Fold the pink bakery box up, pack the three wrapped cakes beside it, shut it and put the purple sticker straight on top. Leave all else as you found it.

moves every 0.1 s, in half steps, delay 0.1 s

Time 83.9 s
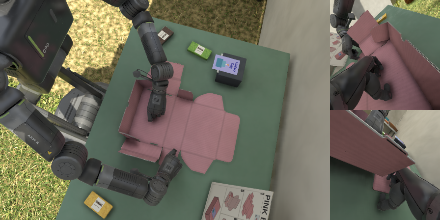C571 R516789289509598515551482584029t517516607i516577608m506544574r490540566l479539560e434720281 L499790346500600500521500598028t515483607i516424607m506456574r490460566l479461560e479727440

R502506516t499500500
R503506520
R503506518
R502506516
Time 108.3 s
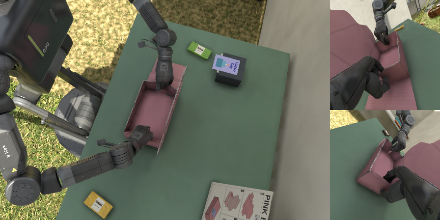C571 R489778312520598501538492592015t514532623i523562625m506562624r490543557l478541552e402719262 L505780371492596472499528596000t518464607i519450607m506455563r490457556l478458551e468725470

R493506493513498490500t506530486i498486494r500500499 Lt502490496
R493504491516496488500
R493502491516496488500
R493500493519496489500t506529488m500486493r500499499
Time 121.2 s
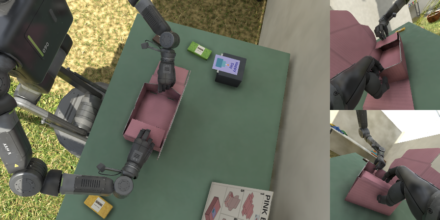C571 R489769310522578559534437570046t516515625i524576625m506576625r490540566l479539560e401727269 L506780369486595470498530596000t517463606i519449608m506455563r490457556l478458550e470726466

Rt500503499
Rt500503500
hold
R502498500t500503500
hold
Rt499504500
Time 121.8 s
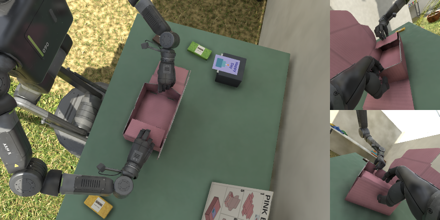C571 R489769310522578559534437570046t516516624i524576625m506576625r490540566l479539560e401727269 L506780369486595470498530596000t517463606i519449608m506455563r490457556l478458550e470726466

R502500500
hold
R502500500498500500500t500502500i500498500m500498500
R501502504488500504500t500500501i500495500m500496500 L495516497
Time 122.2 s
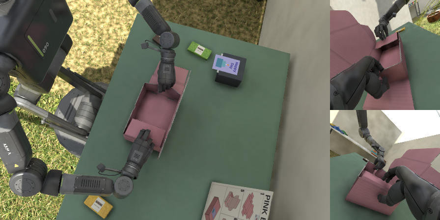C571 R489769310522578559534437570044t515517624i524576625m506576625r490540566l479539560e401727269 L506780369486595470498530595000t517463606i519449608m506455563r490457556l478458550e470726466

R497506506477502509500t500499500m500496500 L497520494
R497508505471502508500i500496500m500496500
R499508504468500504500t500501499i500496500m500496500
R501510504466500503500t501507499i500498500m500498500e501470476
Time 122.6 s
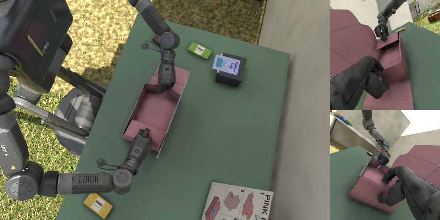C571 R488770310518588544538452579041t515516624i524571625m506572625r490540566l479539560e399724266 L506780368487594470498530595000t517463606i519449608m506455563r490457556l478458550e470727465

R500512502466502503500t501509499r500501498l500500498
R498514502468502501500t501509499i500498499m500498499
R501518504467502499500i500496499r500501498l500500498
R501520506467504497500t500503500m500497499r500500498
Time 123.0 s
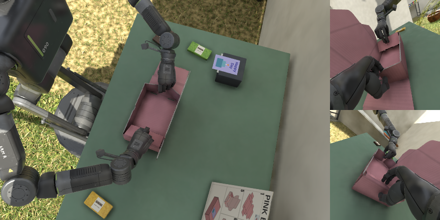C571 R488773310518596521539474588031t515523623i524568625m506569624r490541564l479539558e400719262 L506780368487595470498530595000t517463606i519449608m506455563r490457556l478458550e469727465

R501520506469504494500t500504500i499496500l500500499
R501520504477504491500t500505500i499496500m500497500l500500499
R502518502484502490500t500507499m500497500r500500498l500501498
R500514502491500493500t501509498i500496499m500496499
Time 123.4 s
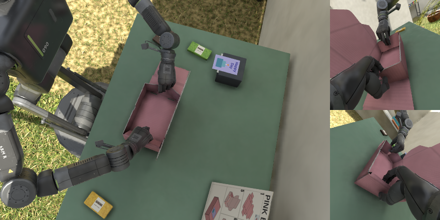C571 R488777311523597501541490591026t515524624i523564625m506566624r490541562l478539557e400717260 L506780368487594470498530595000t517463606i519449608m506455563r490457556l478458550e470727465

Rt501511498i500496499m500496499r500501498l501501498
Rt501512497i500496499m500496499r500501498l501501498
Rt501509499i500498500m500499501r500501497l500501498
Rt501506499i500501500m500501501l500500498
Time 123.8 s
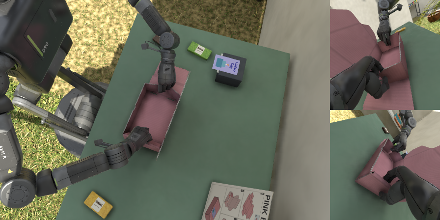C571 R488778310525597497540492591020t514526623i523561624m506561623r490542560l479541554e399717260 L506780368487595470498530595000t517463606i519449608m506455563r490457556l478458550e470727465

Rr499501497l500500498
R504502499505500505500t502515497i499495499m500497499r499500499l500500499
R503502495508502513500t502517496m499495498
R503500494508502513500t502518495i499491498m499493497r500500501l500500501
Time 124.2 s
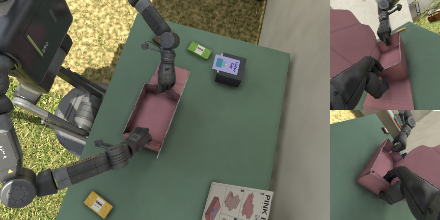C571 R488778310523597499541491591018t514528623i523561624m506561624r490542557l478541552e399717260 L506780368487595470498530595000t517463606i519449608m506455563r490457556l478458550e470727465

R501500494t502519494i500492498m500493498
R501502494t503520494
R501502492t503521493i499495498m500495499
R499504492t503523492i499494498m499494498
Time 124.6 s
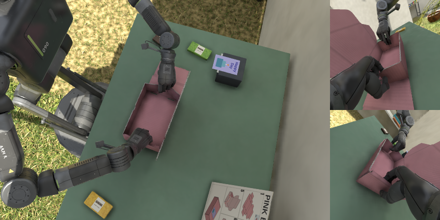C571 R488778309519598500541492591009t514531623i523555623m506556622r490543557l478541553e400716260 L506780368487594470498530595000t517463606i519449608m506455563r490457556l478458550e470727465

Rt503524491i499493498
R499506494t503525491i499493498m500493497
Rt503526490i499493498m500492497l501500499
R499508494t503528489i499492498m500491497r500499499
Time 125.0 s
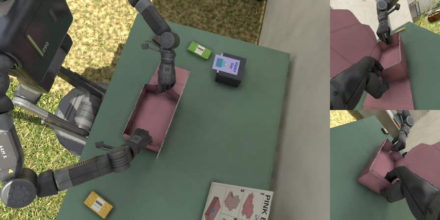C571 R487778309520598500541492591005t515533623i523553623m506554622r490544558l478541553e400716260 L506780368487594470498530595000t517463606i519449608m506455563r490457556l478458550e470727465

Rt503529488i498491497m499491496
R499510496t503529487i498491496m499490495
Rt503530486i498490495
Rt503531486m500489494r500499499l500501499
Rt504532485
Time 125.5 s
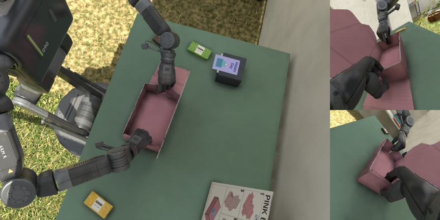C571 R487778309519598500541492591004t514534624i523552623m506553623r490544557l479541552e400716260 L506780368487594470498530595000t517463606i519449608m506455563r490457556l478458550e470727465

Rm499489494
R499514496500502500500
R500520498498502498500
R500526500498502498500
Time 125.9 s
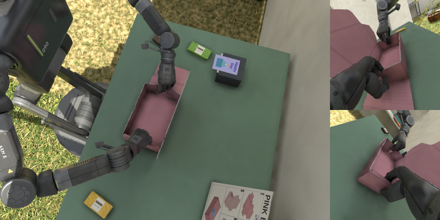C571 R488778309521598499542492591003t515534624i523552623m507553623r490544557l478542551e400716260 L506780368487594470498530595000t517463606i519449608m506455563r490457556l478458550e470727465

R500532500498502500500t504532485i497489495r500499499
R500536498498502502500
R498538498
R498540498
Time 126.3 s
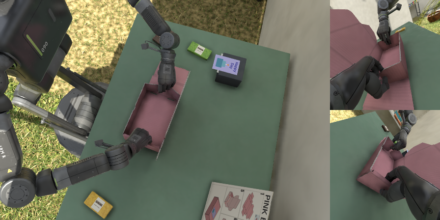C571 R488778309522597496543494590003t515534624i522551623m506553623r489544556l478542551e400717260 L506780368486595470498530595000t517463606i519449608m506455563r490457556l478458550e470727465

hold
hold
R499538496506500515500
R501536494512500527500
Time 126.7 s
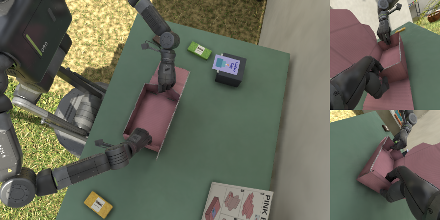C571 R488778309521598496543495590003t515534624i522551623m506553622r489544556l478542551e400717260 L506780368486595470498530595000t517463606i519449608m506455563r490457556l478458550e470727464

R503534493512500529500
R505532491512502529500
R505532491514502526500
R503532490513502522500
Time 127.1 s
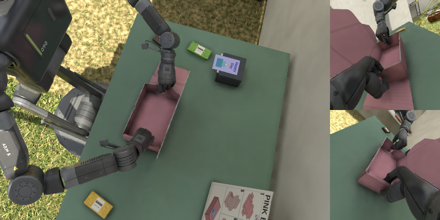C571 R488778309506600500542497591004t513532624i521550623m506551622r490543554l478542551e406717262 L506780369486594470498530595000t517463606i519449608m506455563r490457556l478458550e470727464

R503534490510502517500t506535484
R503534490
hold
hold
R501538490
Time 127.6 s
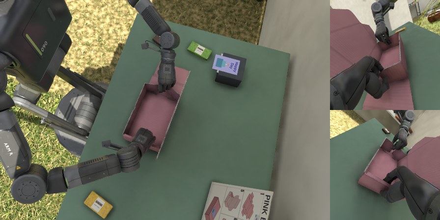C571 R488778309503600501542498591004t513531624i521549623m506550622r490543553l478542551e408717263 L506780369486594470498530595000t517463606i519449608m506455563r490457556l478458550e470727464

R501544490
hold
R505502495500500500500 L505502495500500500500
hold
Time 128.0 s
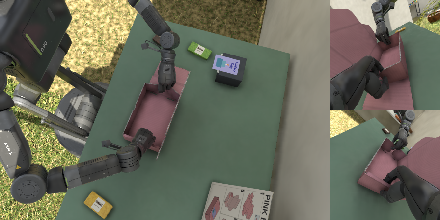C571 R488778309503600500542498591004t513531624i521550623m506551622r490543554l478542551e408717263 L506780369486595470498530595000t517463606i519449608m506455563r490457556l478458550e470727464

R506504499t505533485i499489494
hold
hold
Rt505530487i498491496m499492495
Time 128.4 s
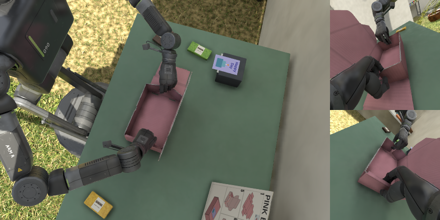C571 R489778308505600500541498591004t514533624i523551623m506552623r490544555l478542551e408716262 L507780368487595470498530595000t517463606i519449608m506455563r490457556l478458551e470727465

Rt504522492i499495498m499495497
Rt503517495i499497499m499498499
Rt503513496i500499499m500499499
Rt503511497i499500500m501500500
Rt503509498 L494504501
Rt502508498m500500501
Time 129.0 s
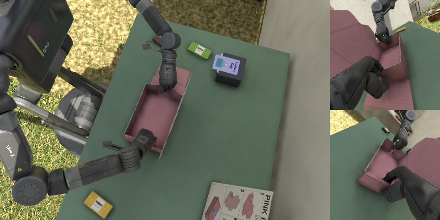C571 R489778308504600500542498591006t514532624i523552623m506553623r490544555l478542551e408716262 L507780368487595470498530595000t517463606i519449608m506455563r490457556l478458551e470726465

Rt502507498i501500500m499501500
R496506503505500503500t502505499i501500500
R500504498507502507500t501502500i500501500m500500499
R501500494509504509500t501500500i499500500m501500500r500500501
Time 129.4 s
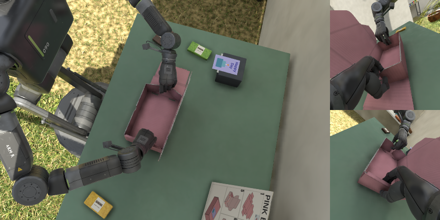C571 R489778309503600502542497591008t513531624i523553624m506554623r490544555l478542551e408716262 L507780368487595470498530595000t517463606i519449608m506455563r490457556l478458551e470726465

R503492492507504507500t501500500i499501500m501501500
R501480494t500499499i500502500m501502500
R501458496t500498499i500503500m500503500
R500438498t500495500i500507500m500507500r500499501l500499501
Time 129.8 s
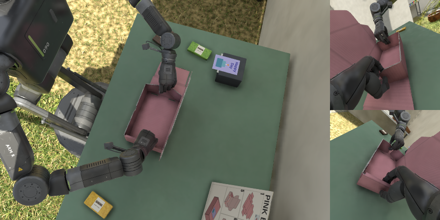C571 R489775308500600505544496590012t514529624i522555624m507557624r490543555l478542551e409716262 L507780368487595470498530595000t517463606i519449608m506455563r490457556l478458551e470727465

R500428498t501491501i500516501m500515501r500498504l500500503
R500430498t501490500i501520500m499519500l500499504
R500454500t501494500i501513501m499512501r500498507l501497504
Ri501504501m499504501l501498504
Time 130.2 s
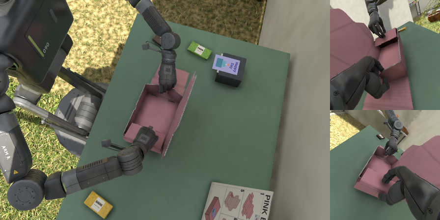C571 R490761307500600505544495590040t514519625i523573625m507574624r490541559l478541555e409711259 L507780368487595470498530595000t517463606i519449608m506455563r490457556l478458551e470727465

Rm500499501r500500504l501499503
Rt501501500r500500502
Rm500499500r500500502l500500502
Rt501502500
R498498502
R497498505
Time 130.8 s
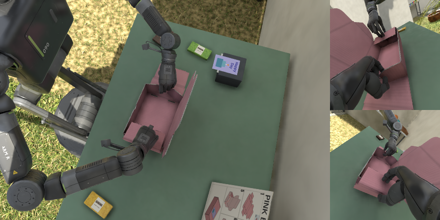C571 R490760307500600505544495590042t515518625i523574626m506575625r490540565l478539559e409711259 L507780368487595470498530595000t517463606i519449608m506455563r490457556l478458551e470727465

Rt501502499l501500500
hold
Rt500503499
Rt500502500
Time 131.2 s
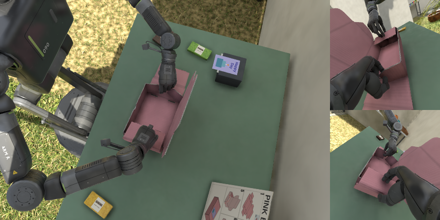C571 R489760308500600505544495590041t515519624i523574626m506575625r490540566l479539560e409711259 L507780368487595470498530595000t517463606i519449608m506455563r490457556l478458551e470727465

R497500496508500497500t500500501i500502499m500502500 L498502498
R494502487519498489500 L497502494
R490504473526498486500t500499500i500502500 L497502490
R487508463532500485500 L496502488
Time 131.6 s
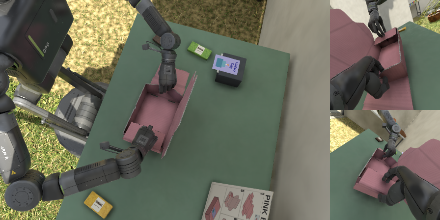C571 R489760307503599512543488590043t515518625i524576625m506576625r490540566l479539559e406711258 L507780367487594470498530595000t517463606i519449608m506455563r490457556l478458551e470727465

R486512458535500487500 L497504490
R484512458535500487500t500499500 L497506492
R487508462535500487500e479518509
R487508467535500487500e490520514 L496506499
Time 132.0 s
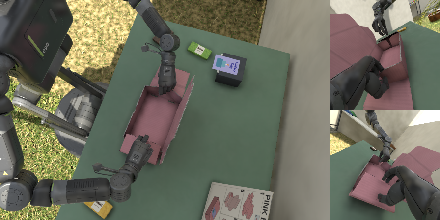C571 R486762299513593536540462583044t515518624i524577626m506577625r490540566l479539559e398715259 L507780366487595470498530595000t517463606i519449608m506455563r490457556l478458551e470727464

R493504477527500490500e496520515
R497502490513500494500e499510508
hold
hold
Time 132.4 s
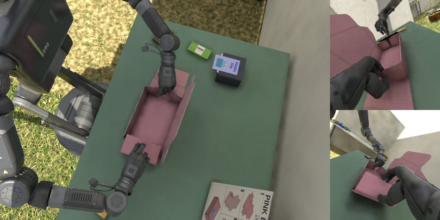C571 R485763294520583553537444574045t515517624i524577626m506577625r490540566l479539559e397719261 L507780365488595470498530595000t517463606i519449608m506455563r490457556l478458551e470727463

hold
R499516492512500496500
R498534484523500493500
R499540490529500490500
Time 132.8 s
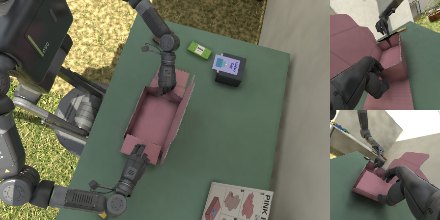C571 R484766293521579557536439571045t515517624i524577626m506577625r490540566l479539559e397720262 L507780365487595470498530595000t517463606i519449608m506455563r490457556l478458551e470727463

R502534500529500490500
R506518513517500494500
R509502523
R510492527492500503500
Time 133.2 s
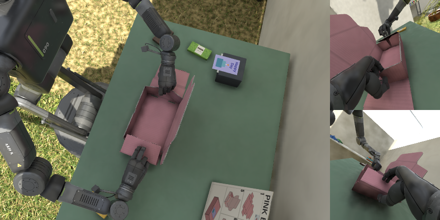C571 R486771294526567569532426560045t515517624i524577626m506577625r490540566l479539559e404727270 L507780365488595470498530595000t517463606i519449608m506455563r490457556l478458551e470727463

R508488525485500506500
R508488525479500507500
R510490529475500510500t500501500
R510492531473500510500 L496508499
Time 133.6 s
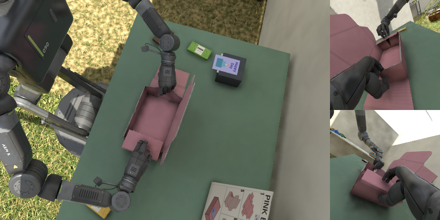C571 R487769300522576561535436568045t515517624i524577626m506577625r490540566l479539559e401725268 L507780365488595470498530595000t517463606i519449608m506455563r490457556l478458551e470727463

R512494531471500510500e499476478 L495510497
R512498529471500510500e505474479 L497512494
R510500525473500510500 L497514494
R507502521479500509500 L497518494
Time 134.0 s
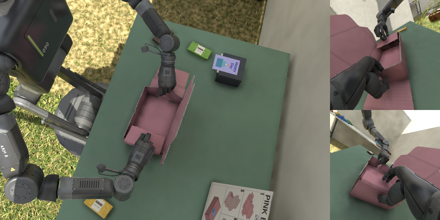C571 R489769305516589543539455580045t515516624i524577626m506577625r490540566l479539559e401721264 L507780365488595470498530595000t517463606i519449608m506455563r490457556l478458550e470727463

R506504515483500506500t501502500 L495518493
R505504507490500503500 L495518495
hold
Rt501503500
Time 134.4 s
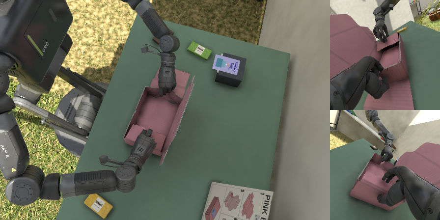C571 R490770308512594533541465584046t515516624i524577626m506577625r490540566l479539559e403718262 L507780364489595469498531595000t517463606i519449608m506455563r490457556l478458550e470727462

Rt501504500
R500502500500500500500t500502500i500497500m500497500
R500504498496502499500t500501500i500494500m500495500
R497506496491502495500
R497508496489500493500i500494500m500495500
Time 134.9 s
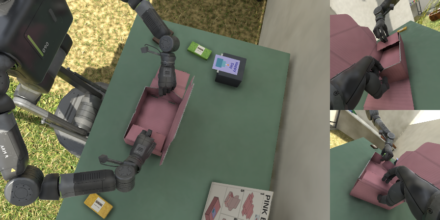C571 R490770307513594531541467585042t515516625i524573626m506573625r490540566l479539559e403718262 L507780364489594469498531595000t517463606i519449608m506455563r490457556l478458550e470727462

R497510496487500496500t500507499i500497499m500498499
R497512496483502494500t501509499i500498499m500498499r500500499l500500499
R497514496479502493500t501509499i500497499m500498499r500500498l500500498
R498518500475502493500i500496500m500497500
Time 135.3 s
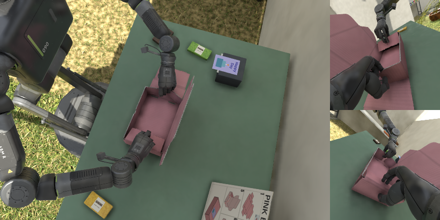C571 R489772306518596520540475588034t515521624i524569625m506570624r490540565l479539559e400717261 L507780364489594469498531595000t517463606i519449608m506455563r490457556l478458550e470727462

R501520504471502494500t500506499i499495499r500500498l500500498
R501522504477504491500t500507499i499495499m500496499r500500498
R501518504484502490500t500508499i500495499m500496499r500501498l500501498
R500512502t500508498i500495499m500496499r500501498
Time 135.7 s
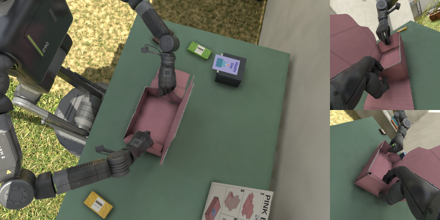C571 R489777306524597501541489590025t515526623i523564624m506566624r490540563l478539557e399716259 L507780364489594469498531595000t517463606i519449608m506455563r490457556l478458550e470727462

R502504500498500498500t501510498i500495499m500496499r500501498l500501498
Rt501511498m500496500r500501498
Rr500500497l500501498
Rt501506499i500499500m500499500r500501497l501501498
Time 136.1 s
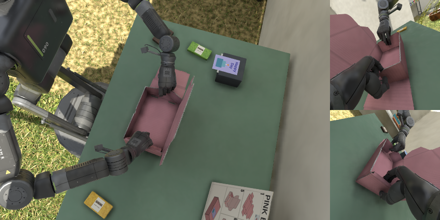C571 R489777306525597499541490591018t515529623i523561624m506561623r490542560l478541555e398716259 L507780364489595469498531595000t517463606i519449608m506455563r490457556l478458550e470727462

R505502503503500504500t502513497i499495500m500497499
R506502501504500512500t502514496i499495499m500496498
R506502499504500514500t502517495i499493498m500494498r500500501
R504502499t502517495i500494498m500494498l500499500
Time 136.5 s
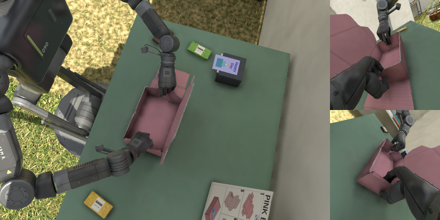C571 R489778305521598500542492590013t515531623i523558624m506559623r490542558l479541553e400716260 L507780364489595469498531595000t517463606i519449608m506455563r490457556l478458550e470727462

R502502500503500504500t502518495i500495499
R502504498t502519494i500495499m499495498
R502504498t502521493i499495499m499494498r500499500
R502506498t503522492i499495498m500494498
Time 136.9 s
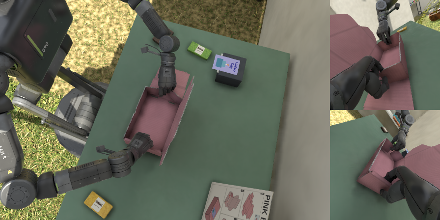C571 R488778305519598500542492591006t515533623i523553623m506555622r490543559l479541553e401715260 L507780364489595469498531595000t517463606i519449608m506455563r490457556l478458550e470727462

R502506498t503523491i499494498m500493497
Rt503524491i499493498m500492497r500500499l500501500
Rt503525490l500501499
Rt503526489i498493497m499491496
Rt503527489i498492497m499490495r500500499
Rt503527488i498491496 L494518497t503485491i504515488
Rt504528487m499489494r500500499 L494520497t502489494i503512491
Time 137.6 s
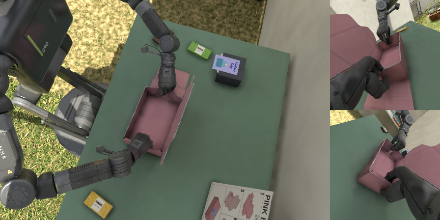C571 R488777304519598500542492591004t515535623i522553624m506554623r490543558l478541552e400715259 L507780364489594469498531595000t517463606i519449608m506455563r490457556l478458550e470727462

Rt504529487i499490496m499488494l500500499 L492522497t502491495i502510493
L488526498t502493497i502508495
L486528498t502494498i502507496
L484530500t502495498
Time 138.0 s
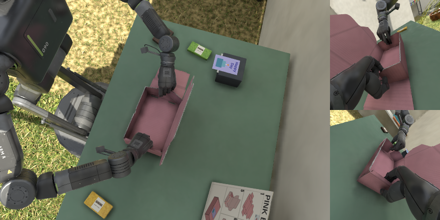C571 R488777304519598500542492590004t515535623i524552624m505554623r490543557l478541551e400715259 L507780364489594469497531595000t516463605i519449608m506454562r490457556l478458550e470728462

L482530501i500506496
Lt501496499i496504497
L482530501m500501501
Lt502497499
